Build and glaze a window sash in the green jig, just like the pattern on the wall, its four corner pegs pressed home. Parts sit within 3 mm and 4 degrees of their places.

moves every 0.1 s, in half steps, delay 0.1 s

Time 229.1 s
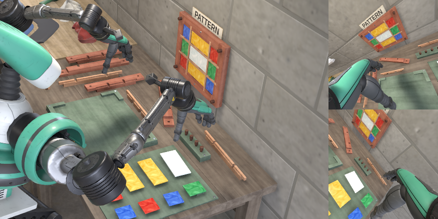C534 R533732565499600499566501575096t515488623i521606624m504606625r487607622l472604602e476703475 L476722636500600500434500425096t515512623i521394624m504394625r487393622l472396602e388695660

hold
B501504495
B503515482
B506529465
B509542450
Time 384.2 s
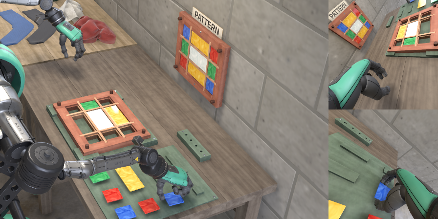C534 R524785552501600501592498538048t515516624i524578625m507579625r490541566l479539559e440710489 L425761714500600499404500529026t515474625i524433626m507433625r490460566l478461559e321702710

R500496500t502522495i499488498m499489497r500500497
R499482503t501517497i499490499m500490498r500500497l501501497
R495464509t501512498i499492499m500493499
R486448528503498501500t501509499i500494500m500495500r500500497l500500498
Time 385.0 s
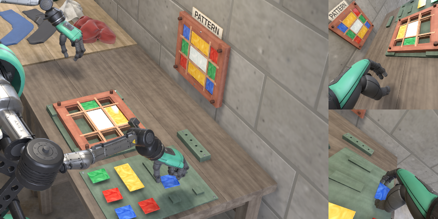C534 R519773561500600503592499539046t515516625i524577626m506577626r490541559l479540553e441707488 L425761714500600499404500529026t515474625i524433626m507433625r490460566l478461559e321702710

R451496592509498505500t500503500i500499500m500499500r500500502l500500502e509542526
R451500592509498505500t500503500r500500503
R452498593511498504500t501507499i499497500m500498499
R451502592511498504500m500497499r500501500
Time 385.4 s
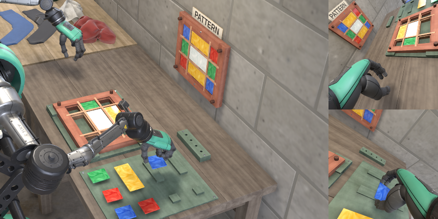C534 R509771581497599510591499540048t515515625i524578626m506578626r490541560l478540555e443715494 L425761714500600499404500529026t515474625i524433626m507433625r490460566l478461559e321702710

R451500592509496505500l500500499
R451500592509496505500
R453500591511498504500i500496499m500496499r500500499
R451500592511498504500t500507499r500500498l501501499
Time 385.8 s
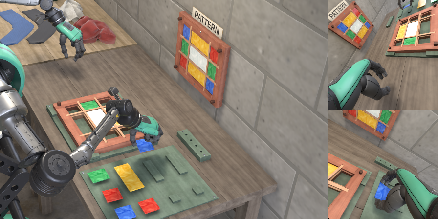C534 R498772601493598517591499542047t515516624i523578626m506578625r490542560l478540554e444727504 L425761714500600499404500529026t515474625i524433626m507433625r490460566l478461559e321702710

R452500593509498505500
R452500593509498505500t500509500i500496500l500501499
R451500592511498504500t500510499m500496499r500501498l500501499e503534566
R451500592511498504500i500495500l500501498e501530567
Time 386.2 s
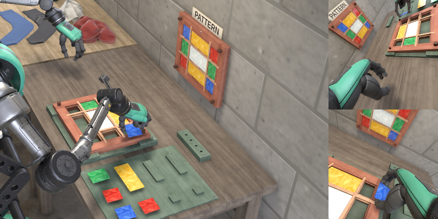C534 R488772621490597523590499543046t515516624i524577625m506577625r490542559l479541553e445737518 L425761714500600499404500529026t515474625i524433626m507433625r490460566l478461559e321702710

R451500592511498504500t500508499i500496499e498528571
R451500592509498505500t501506500i499497500m500497500l500499500
R451500592509498505500t501504500m500498500r500499501l500499502
R453500591510496502500i500498500r500499502
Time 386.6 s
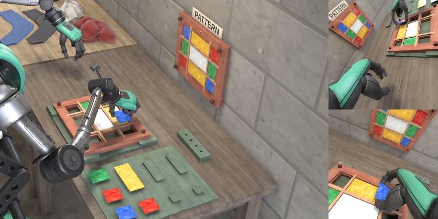C534 R478772641486594530590499545046t515516624i524577625m507577625r490543557l478542552e445743533 L425761714500600499404500529026t515474625i524433626m507433625r490460566l478461559e321702710

R453500591510498502500t500503500r500499503l501499503
R452500589509498505500r500499503
R454500584509498505500i500498500m500499500r500499503l501499502
R466510566508498503500l500500502e487504550
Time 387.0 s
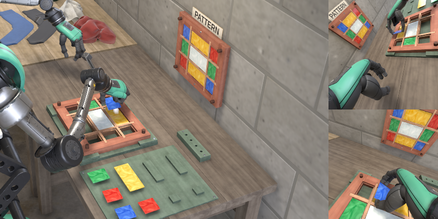C534 R468772660483592535589499546047t515515625i524577625m507577625r490541560l479540555e442747549 L425761714500600499404500529026t515474625i524433626m507433625r490460566l478461559e321702710

R477520543r500500502e490502531
R489516520503500501500
Rt500503499
hold
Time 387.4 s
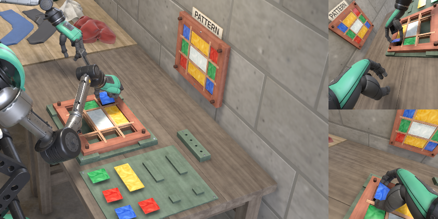C534 R462775671481590538588499547047t515515625i524577626m507578626r490541563l478540557e439747557 L425761714500600499404500529026t515474625i524433626m507433625r490460566l478461559e321702710

Rl501499501
Rt501506499m500498499
R498500501497502497500t501508499i499497499m500497499r500500499l500500499
R496502502494502496500i499496499m500496499r500500497l500500498
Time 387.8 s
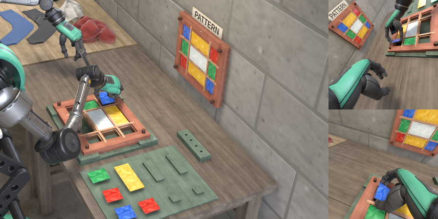C534 R462775671481590539588499547047t515515624i524577626m507578626r490541563l479539558e439748557 L425761714500600499404500529026t515474625i524433626m507433625r490460566l478461559e321702710

R496506502494502496500l500500498
R500512500t501508499r500500497l501501498
R502512499t501509499i500495500r500500497l501501498
R501508497l500501498
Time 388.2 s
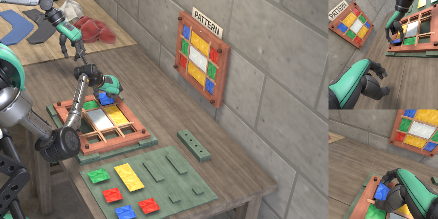C534 R462776671483592536589498546046t516516624i523577625m507577625r490541560l479539555e439748558 L425761714500600499404500529026t515474625i524433626m507433625r490460566l478461559e321702710

R501504497r499501498l500501498
Rt500508499i500496499
Rt500507499
Rt500506500i499497500
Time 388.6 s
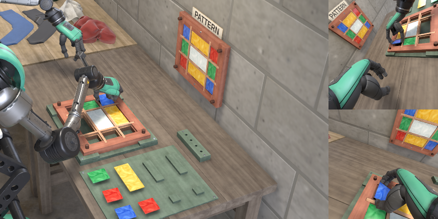C534 R462777671483592536589498546046t516516624i524577626m507577625r490542558l479541553e439748558 L425761714500600499404500529026t515474625i524433626m507433625r490460566l478461559e321702710

Rt500504500i499498500m500498500
R499500498t500502500i500499500m500499500
Rt500500499i501500500m500501500
R499502498t500499500i500501500m500501500
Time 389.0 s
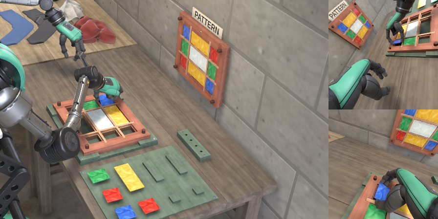C534 R462778671483592536589498546047t515516624i524577625m507578626r490542558l478541552e439748558 L425761714500600499404500529026t515474625i524433626m507433625r490460566l478461559e321702710

Rt500498500i500502500m500502500
Rt500498500i500503500m500503500
R502498499t500495500i500506500m500507500r500500501l500499501
R502486499t500494500i500507500m500509500r500498503l500500503
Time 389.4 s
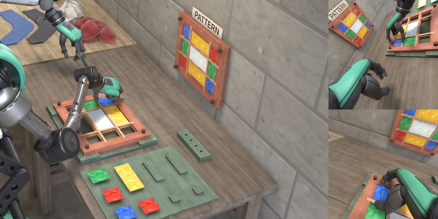C534 R462778671483592536589498546051t515514624i524580625m507579625r490542558l478541552e439748558 L425761714500600499404500529026t515474625i524433626m507433625r490460566l478461559e321702710

R503474497r500499506l500500503
R507478475497498499500m499502500l500500503
R512488449495498498500r500500504
R523496422492500497500l500500502
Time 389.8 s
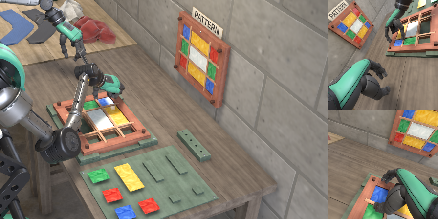C534 R463774669484592535589498546064t515508624i524586625m507588625r490540563l478541556e440747556 L425761714500600499404500529026t515474625i524433626m507433625r490460566l478461559e321702710

R528498405489500496500m500499500r500500502e517492420
R529500398489500494500r500500502e518486413
R530500395489500494500
R528500396489498494500l501499501
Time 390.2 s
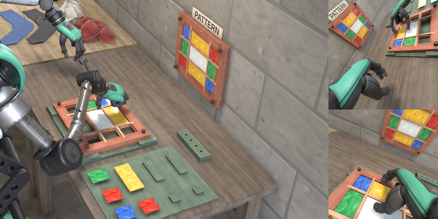C534 R468774650487595529589498546064t515508624i524586625m506587625r490540565l478541558e443746541 L425761714500600499404500529026t515474625i524433626m507433625r490460566l478461559e321702710

R528498396489498494500
R530498395489500494500
R530500395488500497500l500499501
R528500396488500497500e501448412
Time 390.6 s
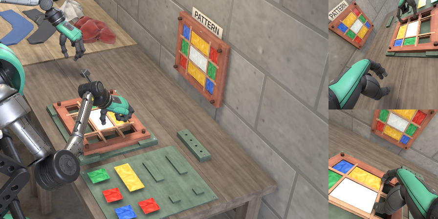C534 R474774627491597521589498546064t515508624i524586625m506586625r490540566l479540559e443741521 L425761714500600499404500529026t515474625i524433626m507433625r490460566l478461559e321702710

R529500398489500494500
R529500398489500494500
R530500395489498494500l501500500
R530498395489498494500
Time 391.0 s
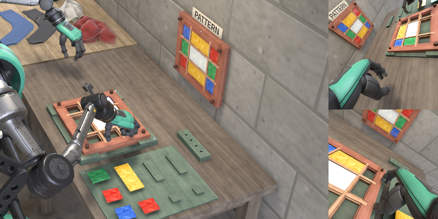C534 R481774605495599513588498547064t515508624i524586625m506586625r490540566l478539559e442729503 L425761714500600499404500529026t515474625i524433626m507433625r490460566l478461559e321702710

R529500398489500494500
R529504398489500494500
R527512403489500496500
R521528423492500497500
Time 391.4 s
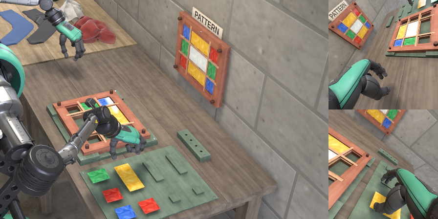C534 R487774582500600505588498547064t515508624i524586625m506586625r490540566l479539559e439710488 L425761714500600499404500529026t515474625i524433626m507433625r490460566l478461559e321702710

R514540448495500498500
R507532475
R503512492497500499500
hold
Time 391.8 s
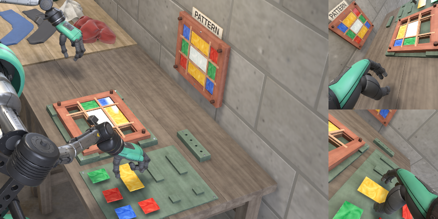C534 R490781570501600501588498548064t515508624i524586625m506586625r490540566l479539559e438700485 L425761714500600499404500529026t515474625i524433626m507433625r490460566l478461559e321702710

hold
hold
hold
R500516500500502500500t500506500i500495500m500495500
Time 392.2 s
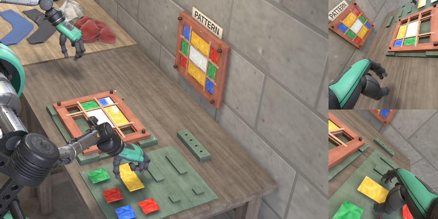C534 R490781570502600500588499548064t515508624i524586625m506586625r490540566l479539559e438701485 L425761714500600499404500529026t515474625i524433626m507433625r490460566l478461559e321702710

R500530500
R498526501t500506500i500495500m500495500
Rt500505500i500495500m500495500
Rt500501500i500499500m500499500
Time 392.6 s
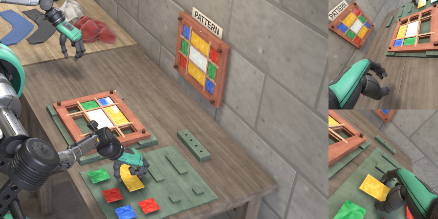C534 R490785570501600500588499547053t515513624i524581625m506581626r490540566l479539559e437704485 L425761714500600499404500529026t515474625i524433626m507433625r490460566l478461559e321702710

Rt500509500i499495500m500495499r500500499l500500499
Rt501521496i499489498m500490497r500500497l500500498
Rt502530493i499484498m500485496l501500497
Rt502524494i499488498m500488497r500500497
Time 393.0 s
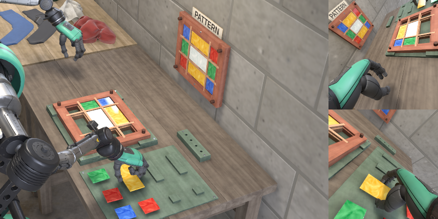C534 R490785570501600500588499547045t515518624i524578625m506578625r490540565l479539558e437705485 L425761714500600499404500529026t515474625i524433626m507433625r490460566l478461559e321702710

R500496500t501520496m500489498r500500497l501501498
R498482501t501514498i499492499m500492499r500500497l500500498
R494464507t501510498i499494499m500494499r500500497l500500498
R483450525497500499500t501507499i500496499m499495499r500500497l500500498
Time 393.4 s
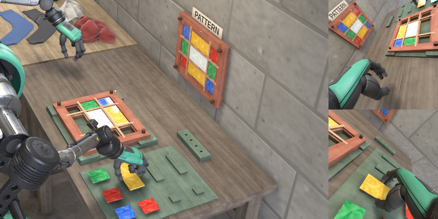C534 R490783571502600500588498547045t515517624i524577625m507578625r490540561l479540555e437703485 L425761714500600499404500529026t515474625i524433626m507433625r490460566l478461559e321702710

R468444547495500498500t500506499m499496499l500501498
R453454567495500498500t500504500i500498500m500497500r500501499
R445470579494500496500t500504500m500498500r500502500l500501500e511594545
R441486585492500497500l500500501e513610564
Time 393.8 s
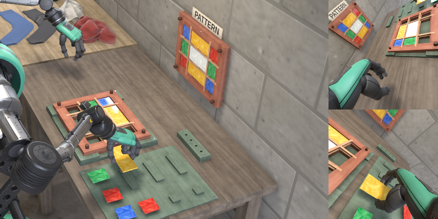C534 R482773581503600497588499547047t515516624i524578625m506578625r490540559l479540553e438708487 L425761714500600499404500529026t515474625i524433626m507433625r490460566l478461559e321702710

R440496588492500497500t500506499r500501501e512610582
R438500588491500495500
R438500587491498495500
R438498587491498495500
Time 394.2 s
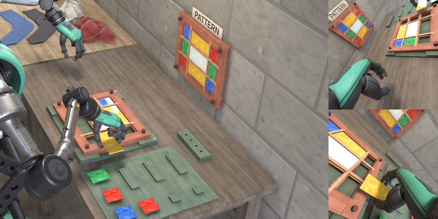C534 R470772600506599491588498547047t515516624i524578625m506578626r490542560l478540554e441731504 L425761714500600499404500529026t515474625i524433626m507433625r490460566l478461559e321702710

R438500587492500497500i500497500m500497499
R438500588494500496500t501507500r500500499
R439500586494500496500m500496499e497536613
R441500585493500494500e495524612
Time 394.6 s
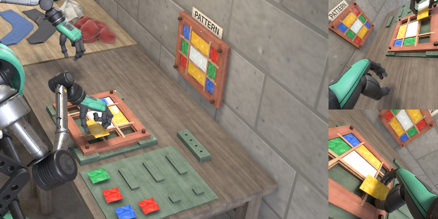C534 R457772618509599486588499547047t515516624i524578626m506578625r490542559l478540554e441745527 L425761714500600499404500529026t515474625i524433626m507433625r490460566l478461559e321702710

R443502580492500497500t500506499m500497499e490518605
R455510561495498498500t500504499
R469518540t500503500i500498500m500498500r500500501l501500501
R487514519499500498500r500500502
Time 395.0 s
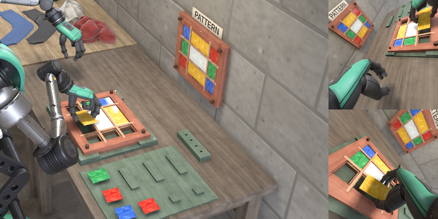C534 R447774633512597481588499548047t516516624i524578626m506578625r490542559l478540554e439749548 L425761714500600499404500529026t515474625i524433626m507433625r490460566l478461559e321702710

Rt500506500i500498500
R500500500t500507499r499500500
Rt500505499m500497499
R500500500t500503499m500498499
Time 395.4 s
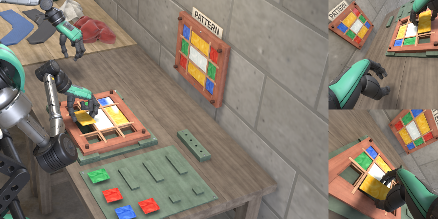C534 R446775634512597481588498548047t516516625i524578626m506578626r490541561l479540555e438750551 L425761714500600499404500529026t515474625i524433626m507433625r490460566l478461559e321702710

R499502498r500500501l500500501
R501504497499500503500m500498500r500499502
R501508497t500507500i499497500m500497500r500500501
R500512500t500509499i499496499m500496499r500500499l500500499
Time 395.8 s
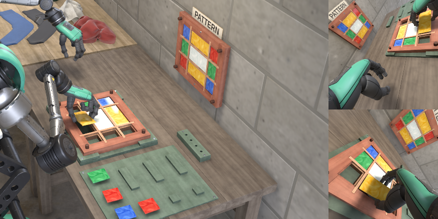C534 R446776634511597480588499548047t515516624i524578626m506578625r490541562l478540556e438750551 L425761714500600499404500529026t515474625i524433626m507433625r490460566l478461559e321702710

R499512503m500496499r500501497l500500498
R499508503t500506499i500497499m500497499
Rt500505500
Ri500498500l501500500
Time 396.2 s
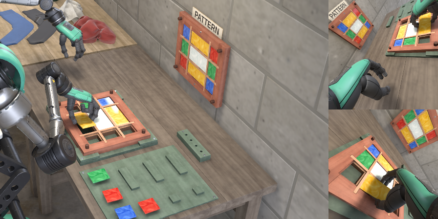C534 R446778634511597480588499548046t515516624i524577625m506578625r490542559l478540554e437750550 L425761714500600499404500529026t515474625i524433626m507433625r490460566l478461559e321702710

Rt500507499i500497500r500500501
hold
Rt500505499i500498500m500498500r500500499
R500502500t500501500i500499500m500499500r500500499
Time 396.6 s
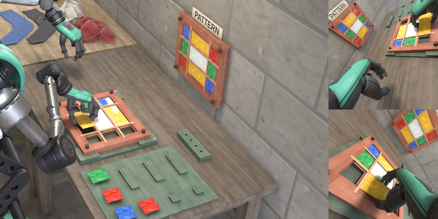C534 R446778634511597480588499548047t515516624i524578625m506578625r490542560l479540554e437750550 L425761714500600499404500529026t515474625i524433626m507433625r490460566l478461559e321702710

Rt500499500i500501500m500501500
Rt500498501i500502500m500501500
Rt500498500i500503500m500502500
R500502500t500498500i500504500m500503500
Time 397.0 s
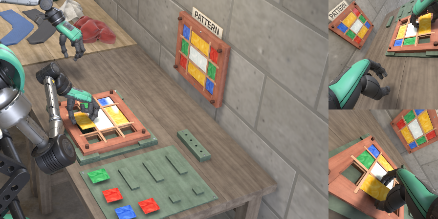C534 R446778634511597481588499548049t515514625i523578625m506579625r490542559l479540554e437750550 L425761714500600499404500529026t515474625i524433626m507433625r490460566l478461559e321702710

R500500500t500495500i500507500m500506500r500500501l500500501
R500488500t500494500i501510500m500506500r500498503l500499502
R502474499r500498503l500499504
R512470484i500502500r500498503l500499504
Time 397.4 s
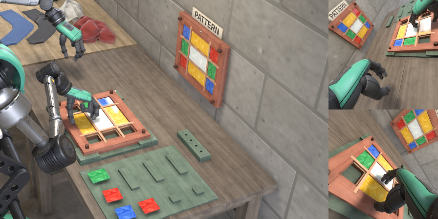C534 R446776634511597481588499548062t515509625i524586625m506585625r490540561l478540555e437750550 L425761714500600499404500529026t515474625i524433626m507433625r490460566l478461559e321702710

R523478464501500502500m500501500r500500502
R539490439503502503500r500500502
R552496420505502502500r500500502l501500501e519480404
R559500411505500502500r500500502
